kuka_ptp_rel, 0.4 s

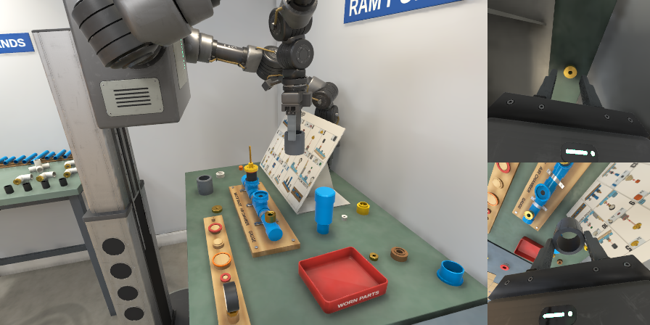R joints 112 3 -117 113 -58 10 -133, 430 -42 267, 1 0 -100, 47 88 0, 57. L joints 78 9 -127 43 -54 18 49, 636 230 39, -1 0 -100, 100 10 -1, 44. Torso joints 853. Base. Camera 216 -767 491, 8 92 -38, 99 -11 -6

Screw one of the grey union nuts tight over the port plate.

R: PTP_REL {A1 3.03, A2 -10.26, A3 6.22, A4 5.21, A5 0.64, A6 0.31, A7 -11.01}
R: GRIP(51.0)
